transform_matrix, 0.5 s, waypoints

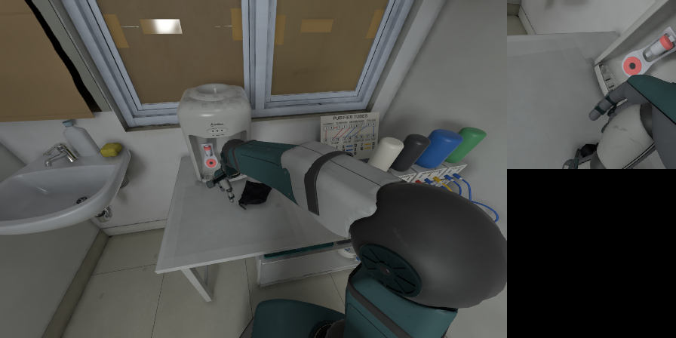R 402 369 912, -12 -13 -98, 68 71 -18, 39, tips 15 10 124, 15 84 125, 7 43 74. Base. Camera 22 190 1397, 73 15 -66, 20 -98 0
matrix: -0.719 0.684 -0.120 0.402 0.695 0.708 -0.130 0.369 -0.004 -0.176 -0.984 0.912; gripper: 0.039; thumb: 0.015 0.010 0.124; index: 0.015 0.084 0.125; middle: 0.007 0.043 0.074
base: 0.000 0.000 0.000

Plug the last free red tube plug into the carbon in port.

matrix: -0.812 0.554 -0.184 0.334 0.584 0.770 -0.258 0.403 -0.001 -0.317 -0.949 0.970; gripper: 0.051; thumb: 0.015 0.001 0.124; index: 0.015 0.092 0.125
base: 0.000 0.000 0.001
